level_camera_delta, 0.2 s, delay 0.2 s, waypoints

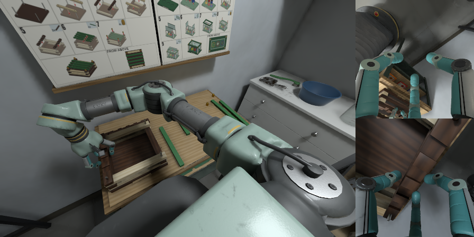R -311 489 255, 5 100 3, -88 6 -47, 44, tips 0 -36 146, 22 16 145, -22 16 145. L -485 419 -80, 0 100 0, -95 0 -30, 49, tips 0 33 147, 28 -17 146, -28 -16 147. Base. Head -34 46. Camera 715, 0 72 70, 100 0 0

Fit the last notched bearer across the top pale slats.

R500490500499499499506t500502500i507501502m493501502 L500500500500500500499t500502499i500500501m500500500 B500500500 E504497
